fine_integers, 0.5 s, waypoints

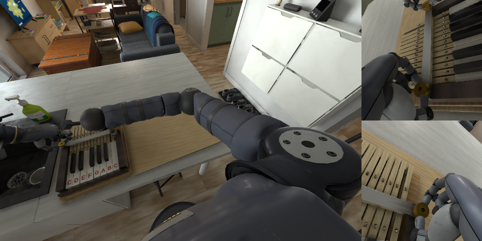R 566 11 986, 0 0 -100, 92 -40 0, 10, tips 17 29 106, 18 64 108, 7 45 63, -10 43 56, -22 42 51. L 612 228 986, -1 0 -100, -24 97 0, 10, tips 18 -30 106, 18 -65 107, 7 -45 62, -10 -42 56, -22 -42 51. Base. Camera 112 -41 1498, 51 -34 -79, -55 -83 0
56603,1055,98579,-26232,-17235,-44,1032,1708,2916,10622,1759,6390,10782,668,4505,6303,-997,4283,5605,-2190,4199,5109,61221,22787,98618,3800,-31125,-23,1001,1794,-3019,10620,1754,-6517,10708,666,-4525,6238,-1045,-4228,5619,-2200,-4175,5102,0,0,0

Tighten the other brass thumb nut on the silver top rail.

56697,973,98447,-28091,-14050,-19,1503,1730,2538,10639,1710,6752,10805,671,4436,6295,-1007,4306,5584,-2138,4161,5106,61324,22549,98577,-120,-31391,-35,1520,1776,-2606,10670,1757,-6898,10686,668,-4527,6229,-1064,-4244,5585,-2160,-4180,5113,0,0,1
